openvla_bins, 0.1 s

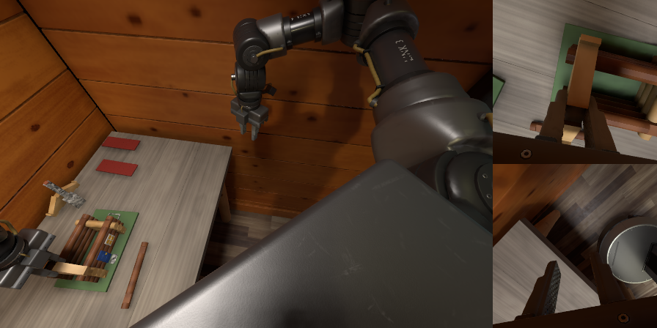R 9 -105 677, 0 58 82, 78 51 -36, 36. L -488 263 507, 0 62 78, 8 -78 62, 20. Base. Camera 1501, 0 -58 -82

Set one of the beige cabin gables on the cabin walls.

128 128 128 128 128 128 83 128 129 131 120 128 128 27 128 128 128
